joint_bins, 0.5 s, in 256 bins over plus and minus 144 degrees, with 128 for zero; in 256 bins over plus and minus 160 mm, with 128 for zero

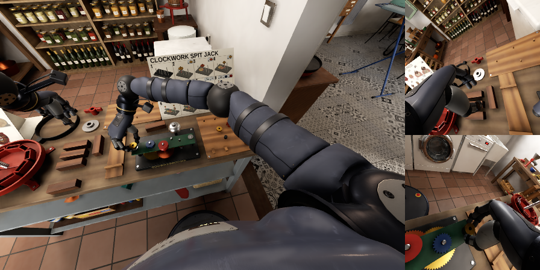R joints 80 -8 -88 52 118 -76 -72, 473 164 928, -8 -3 -100, -60 80 2, 21, tips 15 26 124, 24 62 125, 6 62 125, -10 43 56, -22 41 51. L joints 87 65 -80 113 58 -81 65, 554 319 1045, 1 0 -100, -96 -29 -1, 37, tips 15 -21 124, 23 -73 125, 6 -73 125, -10 -41 66, -21 -39 59. Torso joints 701. Base. Camera 119 -21 1402, 55 -16 -82, -28 -96 0

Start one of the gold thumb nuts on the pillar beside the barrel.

128 132 127 136 126 136 139 16 128 132 127 127 126 127 128 127 127 128 128 128 128 128 128 128 128 128 128 128 128 128 99 128 128 128 128 128 128 128 128 128 128 128 128 128 128 128 128 128 128 128
